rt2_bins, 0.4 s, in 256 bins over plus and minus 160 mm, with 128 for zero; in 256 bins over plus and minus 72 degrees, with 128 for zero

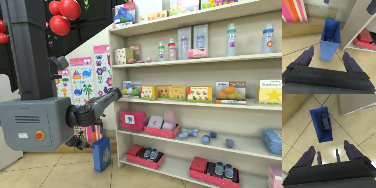R 507 -103 400, -1 1 -100, -39 -92 0, 94. L 435 -47 295, 74 -32 -59, -39 -92 0, 94. Base. Camera -754 -651 937, 98 10 -15, 9 -99 -5

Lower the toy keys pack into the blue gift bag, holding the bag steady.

0 128 128 128 128 128 128 1 126 129 129 128 128 128 1 128 128 128
